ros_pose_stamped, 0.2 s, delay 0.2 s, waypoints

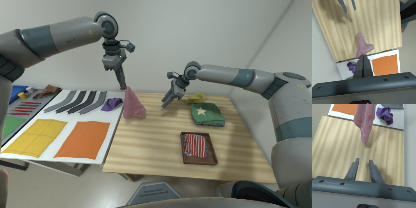R 584 -111 180, 8 46 -88, 99 -15 1, 36. L 605 114 323, 0 0 -100, -96 26 0, 2. Base. Camera 136 -10 660, 68 -8 -73, -11 -99 0
right_pose: {position: {x: 0.5839, y: -0.1111, z: 0.1804}, orientation: {x: -0.735, y: -0.634, z: -0.186, w: 0.152}}
right_gripper: {position: 0.0356}
left_pose: {position: {x: 0.6055, y: 0.1140, z: 0.3227}, orientation: {x: 0.607, y: -0.795, z: -0.001, w: 0.000}}
left_gripper: {position: 0.0018}
base: {forward: 0.0000, left: 0.0000, turn_left: 0.000}

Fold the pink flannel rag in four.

right_pose: {position: {x: 0.5752, y: -0.0864, z: 0.1793}, orientation: {x: -0.723, y: -0.627, z: -0.224, w: 0.181}}
left_pose: {position: {x: 0.5984, y: 0.1368, z: 0.3807}, orientation: {x: 0.650, y: -0.760, z: -0.001, w: 0.002}}
left_gripper: {position: 0.0028}
base: {forward: 0.0007, left: -0.0006, turn_left: 0.000}
